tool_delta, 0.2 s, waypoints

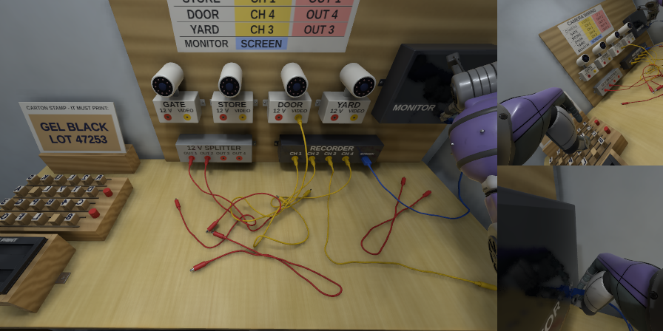R 537 282 498, 9 80 59, 99 -11 0, 4, tips 16 36 123, 15 64 126, 7 45 62, -10 43 55. L -460 291 204, 14 93 35, -35 38 -86, 17, tips 15 -24 124, 16 -69 125, 6 -43 74, -10 -40 66. Base. Head 0 43. Camera 514, 0 67 74, 100 0 0

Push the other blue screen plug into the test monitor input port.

R505494506500501499496t505534482i509459478m500500500r500499501 L499500502500500500499t500499499i500500500m500500501r500500499 B500500500
